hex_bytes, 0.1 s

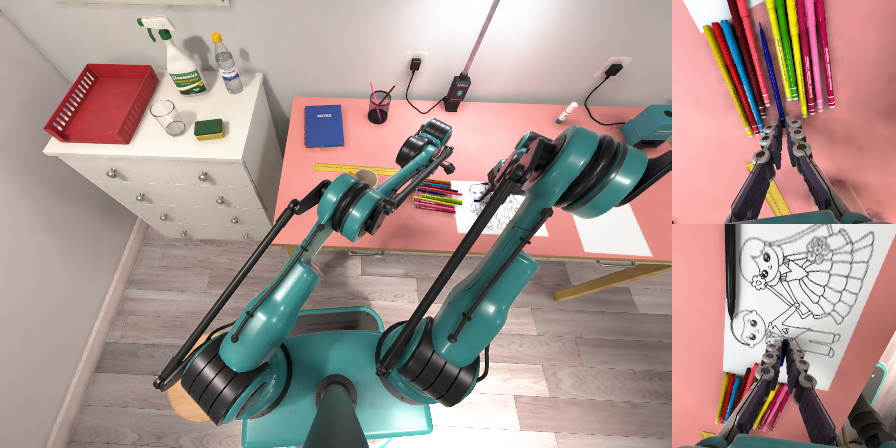R 495 808 492, 0 100 3, -6 3 -100, 8. L 270 835 559, 0 100 0, -21 0 -98, 6. Camera 855, 0 90 44, 100 0 0

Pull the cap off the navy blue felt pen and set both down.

803802839800800800FFF800800800800800800FF2
